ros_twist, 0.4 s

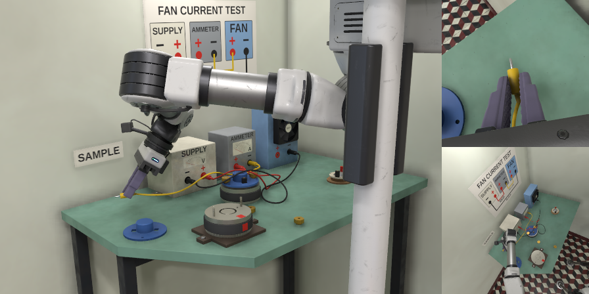R 784 176 54, 21 54 -82, 93 -37 0, 12. Base. Camera -250 675 435, 77 -59 -24, -61 -79 -3

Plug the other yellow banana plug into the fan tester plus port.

twist: {linear: {x: -0.158, y: -0.098, z: 0.135}, angular: {x: -0.03, y: 0.01, z: -0.10}}
gripper: {position: 0.000}
cmd_vel: {linear: {x: 0.000, y: 0.000}, angular: {z: 0.000}}
